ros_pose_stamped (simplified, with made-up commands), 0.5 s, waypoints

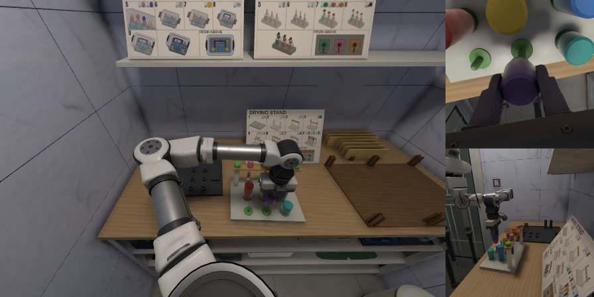R 570 -184 125, 1 1 -100, -3 -100 -1, 37. Base. Camera 255 -1 636, 76 -1 -65, -1 -100 0
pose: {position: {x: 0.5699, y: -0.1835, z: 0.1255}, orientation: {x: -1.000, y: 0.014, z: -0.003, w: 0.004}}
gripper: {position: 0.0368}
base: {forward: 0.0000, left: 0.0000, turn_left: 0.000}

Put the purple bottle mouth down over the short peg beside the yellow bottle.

pose: {position: {x: 0.5699, y: -0.1865, z: 0.1174}, orientation: {x: -1.000, y: 0.019, z: -0.004, w: 0.002}}
gripper: {position: 0.0273}
